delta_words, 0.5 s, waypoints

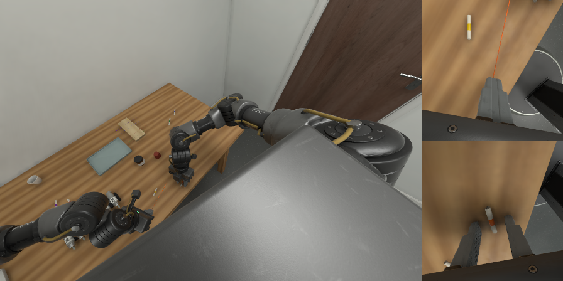R -149 723 209, -12 96 -27, 91 0 -41, 34. L -260 668 65, 11 96 27, 92 0 -38, 0. Base. Camera 738, 0 84 54, 100 0 0

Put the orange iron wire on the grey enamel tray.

R right 4 up 26 away 8 cw 1 L left 98 up 28 away 74 tipnear 1 ccw 8 B500500500
